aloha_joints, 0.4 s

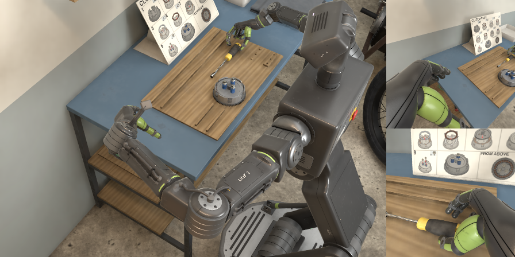R joints 45 52 -46 32 130 -61 -39, 538 -459 44, 0 66 -75, 100 0 0, 42, tips 15 19 124, 24 75 125, 6 75 125, -10 40 66, -21 39 59. L joints -16 104 19 101 146 -55 -5, 425 305 358, -21 -61 -77, -94 33 -1, 96, tips 15 12 123, 21 -106 124, 4 -106 125, -13 -107 122, -28 -104 102. Torso joints 466. Base. Camera -167 980 1434, 34 -53 -78, -84 -55 1
[-0.281, 1.808, 0.325, 1.764, 2.546, -0.963, -0.083, 1.00, 0.015, 0.012, 0.123, 0.021, -0.106, 0.124, 0.004, -0.106, 0.125, -0.013, -0.107, 0.122, -0.028, -0.104, 0.102, 0.777, 0.900, -0.809, 0.557, 2.265, -1.071, -0.672, 0.44, 0.015, 0.019, 0.124, 0.024, 0.075, 0.125, 0.006, 0.075, 0.125, -0.010, 0.040, 0.066, -0.021, 0.039, 0.059, 0.466, 0.000, 0.000, 0.000]

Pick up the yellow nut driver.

[-0.280, 1.808, 0.325, 1.764, 2.546, -0.964, -0.083, 1.00, 0.015, 0.012, 0.123, 0.021, -0.106, 0.124, 0.004, -0.106, 0.125, -0.013, -0.107, 0.122, -0.028, -0.104, 0.102, 0.800, 0.839, -0.798, 0.433, 2.259, -1.103, -0.743, 0.32, 0.015, 0.021, 0.124, 0.024, 0.067, 0.125, 0.006, 0.067, 0.125, -0.010, 0.040, 0.067, -0.021, 0.039, 0.059, 0.466, 0.000, 0.000, 0.000]
